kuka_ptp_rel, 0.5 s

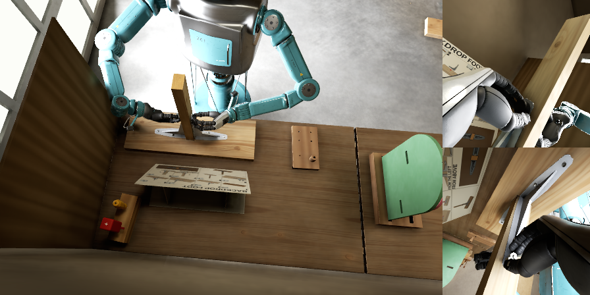R joints 85 29 -83 68 143 -73 112, 524 -10 219, -19 97 17, -29 11 -95, 18, tips 14 30 124, 21 63 125, 4 64 125. L joints 54 52 -79 112 90 34 36, 501 66 220, 22 -97 4, -88 -22 -43, 22, tips 15 -27 124, 21 -65 125, 4 -62 125. Torso joints 291. Base. Camera 947 321 1294, -32 -10 -94, -33 95 1

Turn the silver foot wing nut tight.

R: PTP_REL {A1 -6.59, A2 7.49, A3 7.59, A4 11.69, A5 -8.93, A6 14.68, A7 -22.85}
R: GRIP(16.8)
R: SET_middle({middle_x -0.2, middle_y -1.0, middle_z 0.2})
L: PTP_REL {A1 0.02, A2 0.02, A3 -0.02, A4 -0.06, A5 -0.09, A6 0.01, A7 0.15}
L: GRIP(6.9)
